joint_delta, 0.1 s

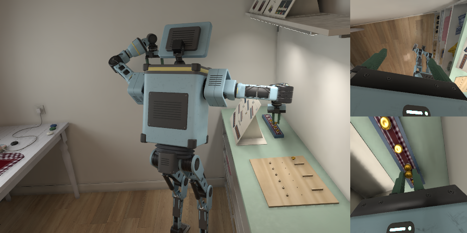R joints 62 84 -59 101 -97 75 7, 385 -524 876, -1 0 -100, 16 -99 -1, 20. L joints 148 62 -92 107 118 -115 51, 380 338 1248, 0 0 -100, 0 -100 0, 110. Torso joints 462. Base. Camera -1415 -685 1670, 83 42 -37, 41 -91 -10

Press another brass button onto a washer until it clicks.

R500501500500500498500480 L500499500499500500500500 B501501549
